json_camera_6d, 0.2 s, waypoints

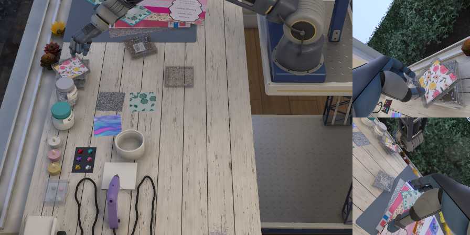R 22 -460 1978, 2 67 74, -100 -1 3, 81, tips 13 -10 103, 18 89 104, 3 90 105, -11 90 102. L -326 -215 1978, -22 77 60, 79 -22 58, 15, tips 12 -20 105, 13 -59 105, 5 -36 62, -8 -34 55. Camera 1416, -2 -67 -74
{"right": {"position": [0.022, -0.460, 1.978], "rotation": [-0.024, 0.738, -0.674, -1.000, -0.006, 0.029], "gripper": 0.081, "thumb": [0.013, -0.010, 0.103], "index": [0.018, 0.089, 0.104], "middle": [0.003, 0.090, 0.105], "ring": [-0.011, 0.090, 0.102]}, "left": {"position": [-0.326, -0.215, 1.978], "rotation": [-0.579, -0.597, 0.555, 0.785, -0.225, 0.577], "gripper": 0.015, "thumb": [0.012, -0.020, 0.105], "index": [0.013, -0.059, 0.105], "middle": [0.005, -0.036, 0.062], "ring": [-0.008, -0.034, 0.055]}}

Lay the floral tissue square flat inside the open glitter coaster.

{"right": {"position": [0.022, -0.460, 1.978], "rotation": [-0.024, 0.739, -0.674, -1.000, -0.006, 0.028], "gripper": 0.081, "thumb": [0.013, -0.010, 0.103], "index": [0.018, 0.089, 0.104], "middle": [0.003, 0.090, 0.105], "ring": [-0.011, 0.090, 0.102]}, "left": {"position": [-0.329, -0.213, 1.974], "rotation": [-0.543, -0.613, 0.574, 0.824, -0.256, 0.506], "gripper": 0.015, "thumb": [0.012, -0.020, 0.105], "index": [0.012, -0.059, 0.105], "middle": [0.005, -0.036, 0.062], "ring": [-0.008, -0.034, 0.055]}}
